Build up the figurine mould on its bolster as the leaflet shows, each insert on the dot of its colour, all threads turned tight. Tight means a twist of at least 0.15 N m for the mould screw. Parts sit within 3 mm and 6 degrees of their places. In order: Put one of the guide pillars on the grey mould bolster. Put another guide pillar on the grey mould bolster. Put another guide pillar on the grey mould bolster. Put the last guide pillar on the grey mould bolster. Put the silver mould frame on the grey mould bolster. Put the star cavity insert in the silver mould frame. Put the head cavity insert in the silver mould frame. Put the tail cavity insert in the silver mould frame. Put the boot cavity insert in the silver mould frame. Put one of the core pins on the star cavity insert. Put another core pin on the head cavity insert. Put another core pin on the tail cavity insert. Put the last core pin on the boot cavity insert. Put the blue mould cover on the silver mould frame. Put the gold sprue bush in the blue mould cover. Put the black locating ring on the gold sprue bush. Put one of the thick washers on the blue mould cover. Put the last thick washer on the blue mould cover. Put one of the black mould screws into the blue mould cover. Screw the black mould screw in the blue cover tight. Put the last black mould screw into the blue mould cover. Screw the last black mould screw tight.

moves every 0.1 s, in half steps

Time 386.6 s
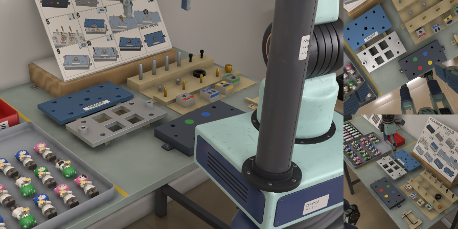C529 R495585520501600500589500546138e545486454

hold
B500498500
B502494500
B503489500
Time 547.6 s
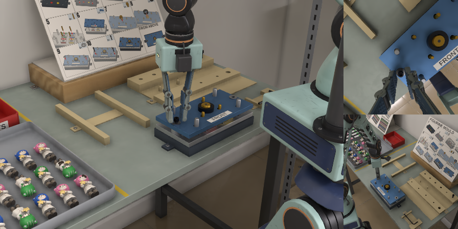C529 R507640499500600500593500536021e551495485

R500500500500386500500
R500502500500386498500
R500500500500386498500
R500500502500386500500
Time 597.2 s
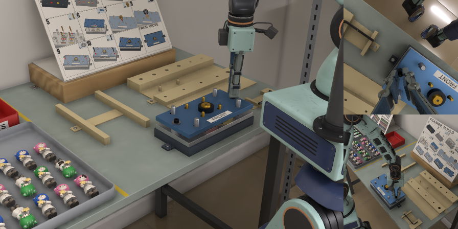C529 R546641534499600500495500400010e555495491

R500498502500588500500
R500498502500542498500
hold
hold
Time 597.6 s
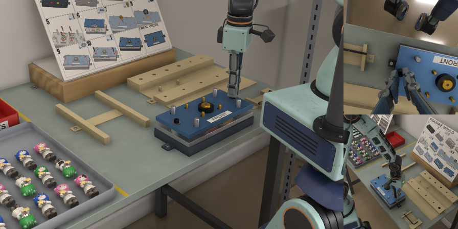C529 R545641534500600499466500406010e551497489

R500498502502498500510
hold
hold
hold
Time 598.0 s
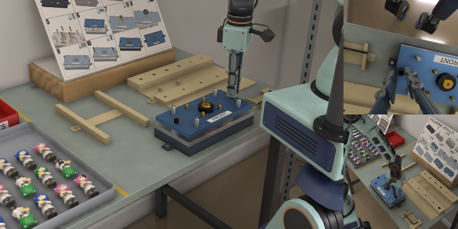C529 R545641535500600500466500406021e551496489

R502500498500490500500
R502500498500450500500
R502502498500408500500
R500500500500388500500
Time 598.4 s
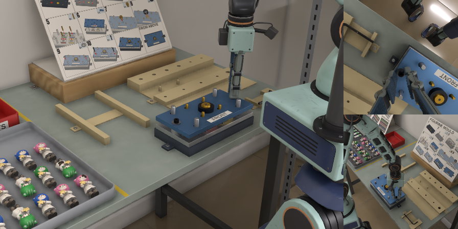C529 R546641535500600500513500401021e554495491

R500500500500386498500
R500500500500386498500
R500500500498384500500
R500500500498386500500
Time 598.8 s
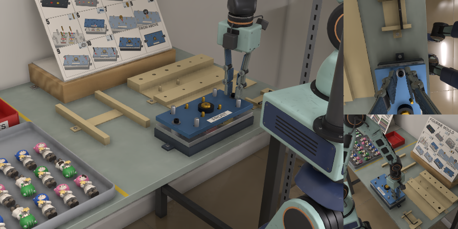C529 R546641535500600500578500437021e560494495

R500500500500386500500
R500500500500386500500
R500498500500386500500
R500500500500388500500
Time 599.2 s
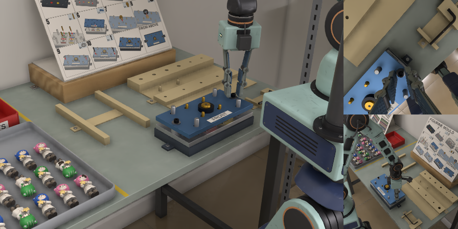C529 R546641535500600500596500530021e566493500

R502500500500386500500
R500500500500386498500
R500500500500384498500
R500502500500386500500
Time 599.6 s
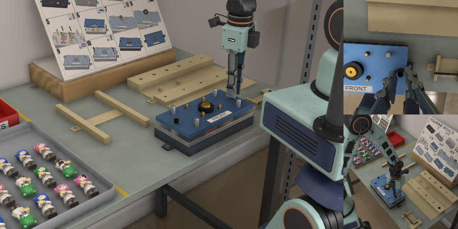C529 R546641535500600500538500592021e572493503

R500502500500388500500
R500500500500386500500
R500500500500384500500
R500500500500388500500
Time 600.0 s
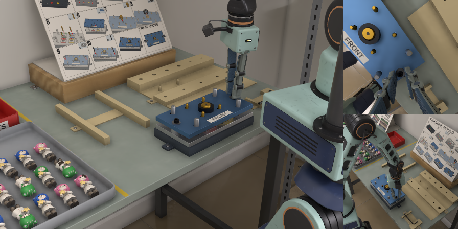C529 R546641535500600500454500589021e577494508

R500500500500386500500e521504516
R500500500500386500500
R498502500500384500500
R500502500500386500500
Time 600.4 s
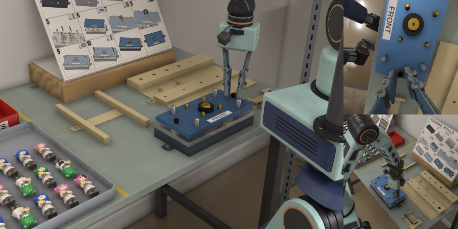C529 R546641535500600500402500521021e583495512

R500500500500392500500
R500500498500436500500
R500500500500478500479
hold
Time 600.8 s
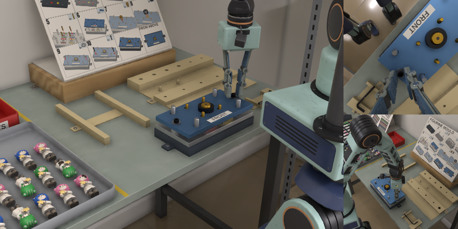C529 R546641535500600500402500482018e587496515

R500500500500500500500
hold
hold
hold
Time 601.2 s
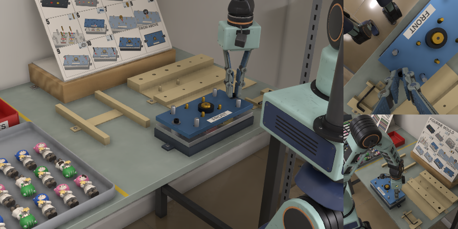C529 R546641535500600500402500481011e587496515

R500500500500508500500
R500500500500550500500
R500500500500592500500
R500500500500612500500
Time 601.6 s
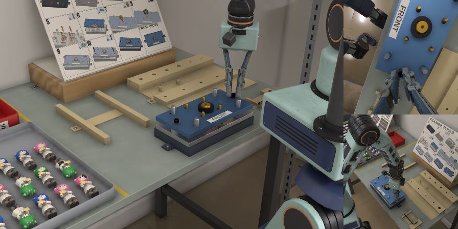C529 R546641535500600500404500528010e584495513

R500500500500614500500
R498500500500614500500
R498500500500616500500
R498500500500614500500
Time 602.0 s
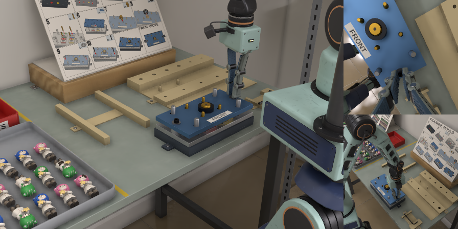C529 R546641535500600500460500592010e578494508

R498500500500614500500
R498500500500614500500
R498498502500614500500
R500498502500616500500
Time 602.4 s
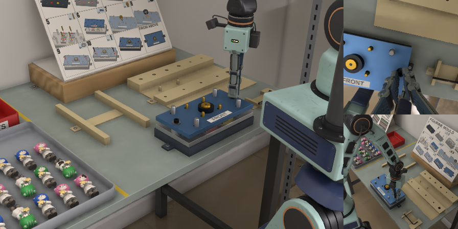C529 R546641534500600500544500590010e572493504

R500498502500616500500
R500498502500616502500
R500498502502614500500
R500498502502614500500
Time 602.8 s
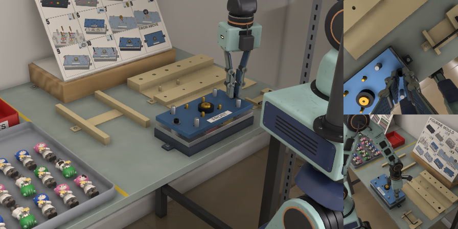C529 R546641534500600500597500523010e567493500

R500498502500614500500
R500498504500614500500
R500498502502614500500
R500498502502614500500
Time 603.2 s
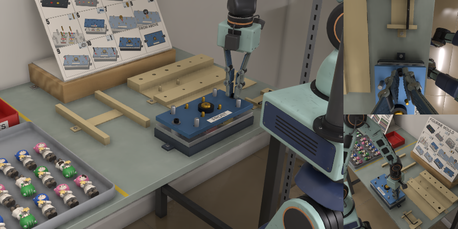C529 R546641534500600500580500441010e561494496

R500498502502612500500
R500498502500614500500
R500498502500616500500
R500498502502616500500
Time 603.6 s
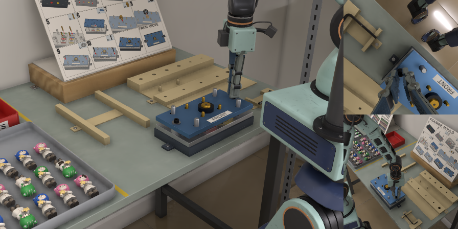C529 R546641534500600499507499400010e555495492

R500498502502606500500
R500498502502566500500
R500498502500522500500
hold
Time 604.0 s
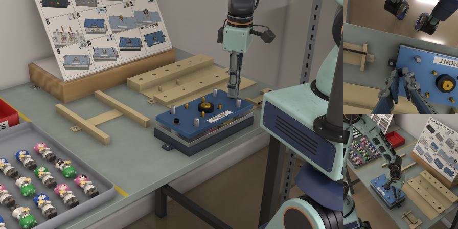C529 R546641534500600500466500406010e551496489

hold
R500498502502498500510
hold
hold
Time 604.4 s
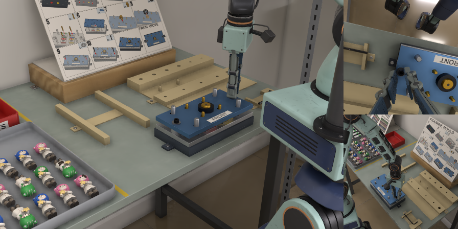C529 R545641535500600500466500406021e551496489

hold
R502502498500492500500
R502502498500452500500
R500500498498408498500
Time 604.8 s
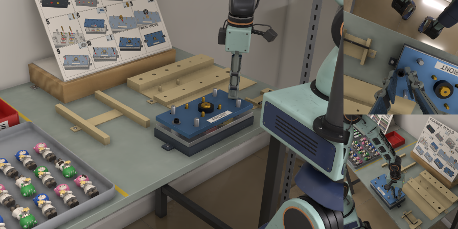C529 R546641535500600500490500400021e552496490

R500498500500388498500
R500500500500384500500
R502500500500386500500
R500500500500386500500
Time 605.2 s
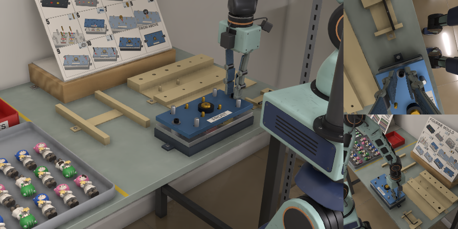C529 R546641535500600500563500422021e559494495

R500500498500386498500
R500500500500384498500
R500500500498386500500
R500500500498388500500
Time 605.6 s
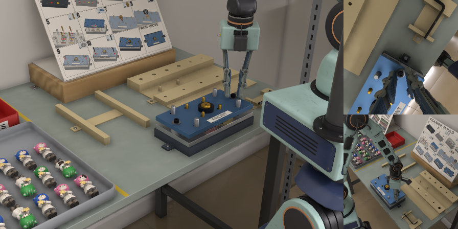C529 R546641535500600500600500508021e564493499

R500500500500386500500
R500500500500386500500
R502500500500386500500
R500500500500386500500
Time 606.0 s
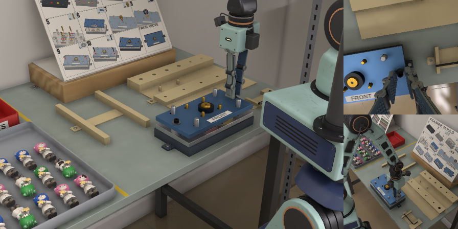C529 R546641535500600500558500581021e570493503

R500500500500386500500
R500500500500386498500
R500500500500386498500
R498500500500386500500
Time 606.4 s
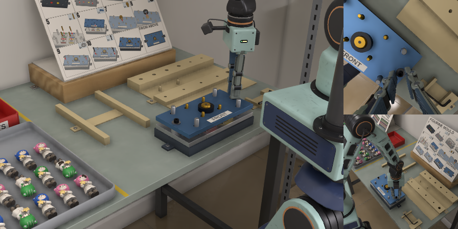C529 R546641535501600500474500597021e576493507

R500502500500384500500e523504516
R500502500500386500500
R500500500500386500500
R500500500500386500500
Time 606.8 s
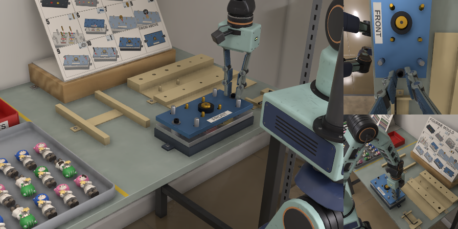C529 R546641535500600500409500543021e581495511

R500500500500386500500
R500500500500394500500
R500500500500432500500
R500500500500476500479
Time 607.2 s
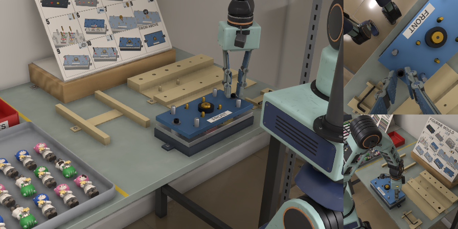C529 R546641535500600500402500481021e587496515

hold
hold
hold
hold
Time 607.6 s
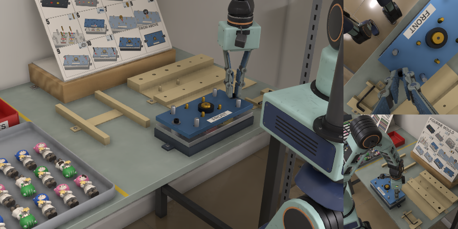C529 R546641535500600500402500481011e587496515

hold
R500502500500510500500
R500502500500550500500
R500502500500592502500
